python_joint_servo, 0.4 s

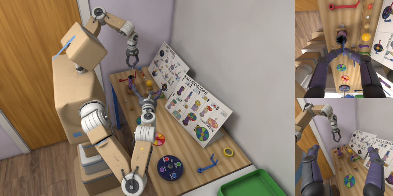R joints 27 56 3 144 -46 12 -164, 324 -125 403, 33 94 -7, 92 -34 -21, 126, tips 0 -74 146, 0 74 147. L joints 137 37 -130 107 -71 31 -25, 379 313 244, -1 0 -100, 100 2 -1, 0, tips 0 6 145, 0 -8 146. Torso joints 488. Base. Camera 37 -848 1098, 27 66 -70, 93 -35 2
right.servo_j([0.463, 0.985, 0.048, 2.519, -0.799, 0.204, -2.867])
right.gripper.move(0.126)
right.move_thumb(0.000, -0.074, 0.146)
right.move_index(0.000, 0.074, 0.147)
left.servo_j([2.387, 0.641, -2.262, 1.875, -1.241, 0.542, -0.445])
left.gripper.move(0.000)
left.move_thumb(0.000, 0.006, 0.145)
left.move_index(0.000, -0.008, 0.146)
torso.move(0.488)
base.move(0.000, 0.000, 0.000)

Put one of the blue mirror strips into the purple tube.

left.servo_j([2.353, 0.648, -2.272, 1.890, -1.212, 0.501, -0.428])
left.move_thumb(0.000, -0.005, 0.139)
left.move_index(0.000, 0.010, 0.137)
